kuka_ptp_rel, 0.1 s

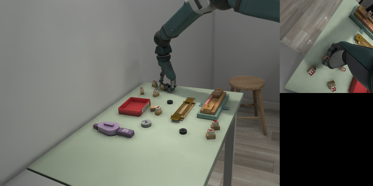R joints 33 67 57 56 167, 622 -377 26, 56 -21 -80, -75 28 -60, 10, tips 17 46 122, 23 70 98, 5 72 104. Torso joints 652. Base. Camera 313 731 473, 33 -86 -39, -94 -32 -10

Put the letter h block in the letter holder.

GRIP(0.0)
